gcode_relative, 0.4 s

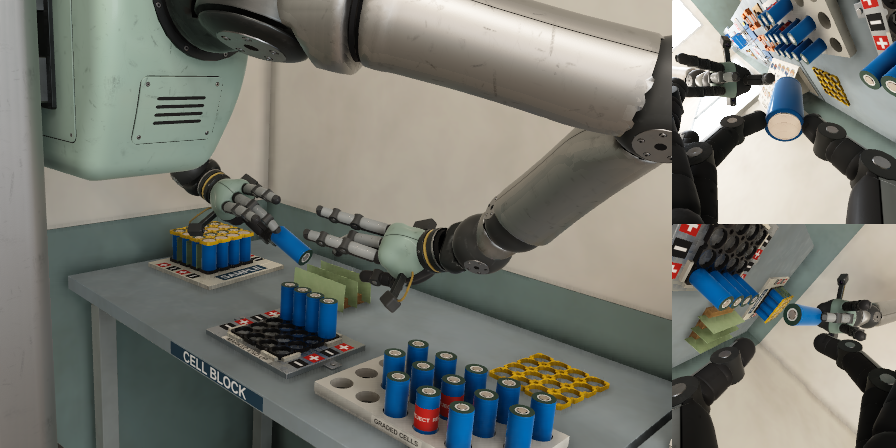R 409 -79 196, 6 93 -36, -67 30 67, 46, tips 0 -32 145, 23 99 132, 0 31 147, -23 96 135. L 419 106 201, 5 -94 -33, 65 28 -71, 25, tips 0 23 144, 23 -79 145, 0 -20 146, -23 -79 145. Base. Camera -371 -715 511, 73 64 -25, 67 -74 5

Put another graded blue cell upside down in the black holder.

T1 G91 G1 X-1.7 Y-58.1 Z-12.3 A-16.7 B1.2 C-0.1 S46.9
T1 M100 (index) 0.0 0.9 -0.9
T1 M100 (ring) 0.0 3.4 -3.4
T2 G91 G1 X0.3 Y-12.9 Z-4.6 A15.6 B1.2 C5.2 S10.3
